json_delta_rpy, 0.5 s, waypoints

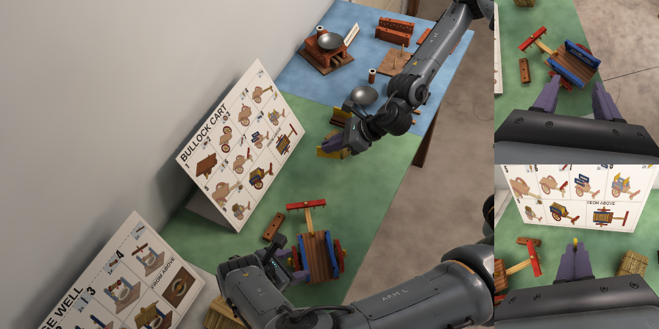R 502 -115 164, 73 23 -64, 30 -95 0, 5. L 417 248 177, -20 -67 -71, -91 39 -12, 54. Base. Camera 141 681 1234, 39 -48 -79, -85 -51 -12

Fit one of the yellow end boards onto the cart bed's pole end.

{"right": {"position": {"x": -55.9, "y": 186.1, "z": 22.7}, "rotation": {"roll": 0.2, "pitch": 0.0, "yaw": 13.0}, "grip": 0.00}, "left": {"position": {"x": -0.1, "y": 0.0, "z": 0.1}}, "base": {"forward": 0.1, "left": 0.0, "turn_left": 0.0}}
